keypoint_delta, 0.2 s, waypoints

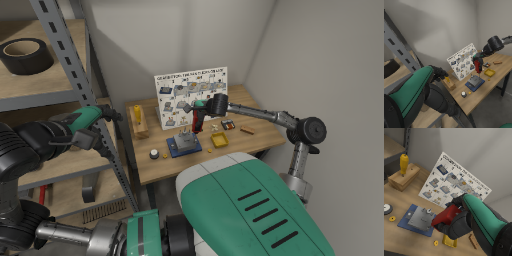R 89 609 540, -4 100 1, -23 -2 97, 34, tips 22 22 124, 20 72 125, 4 70 125, -13 67 121, -27 66 109. L -153 392 274, 33 92 21, 3 21 -98, 90, tips 15 6 124, 21 -99 125, 4 -100 125, -12 -100 122, -28 -100 105. Base. Camera 850, 8 77 63, 99 -11 0

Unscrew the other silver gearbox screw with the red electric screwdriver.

R500507503500500511506502482t499543482i500474492m500489497r501495499l500500500 L500500503500502495499500504t500499500m500500500r500500500l500500500 B500500500
